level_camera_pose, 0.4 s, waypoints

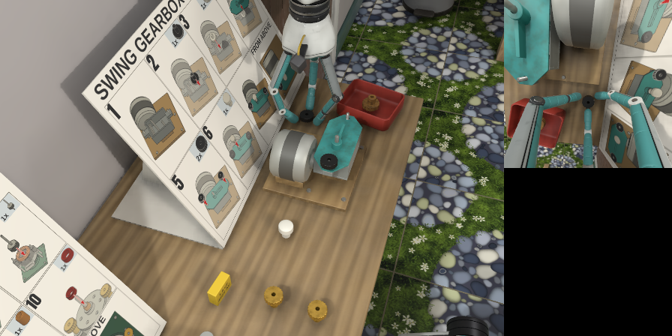R 58 631 684, 0 100 0, -71 0 71, 32, tips 0 -22 200, 20 11 200, -20 11 199. Camera 648, -5 75 66, 100 6 0
R515658421500600500429500571032t500500500i500500500m500500500

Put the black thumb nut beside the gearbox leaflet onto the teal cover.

R514658421500600500427500568019t500507500i493497500m505497501
